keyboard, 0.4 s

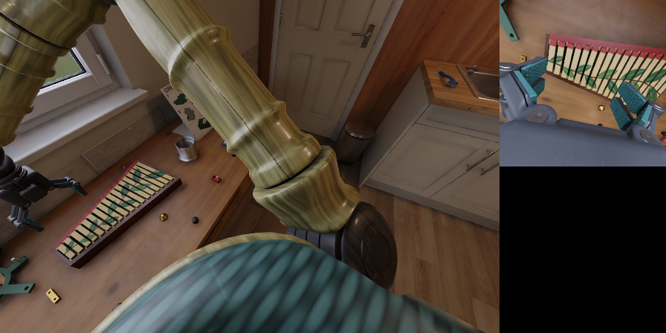R -566 488 255, 1 100 0, 44 -1 90, 112. Base. Head -46 49. Camera 1394, 0 76 65, 100 0 0

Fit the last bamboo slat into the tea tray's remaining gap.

esc
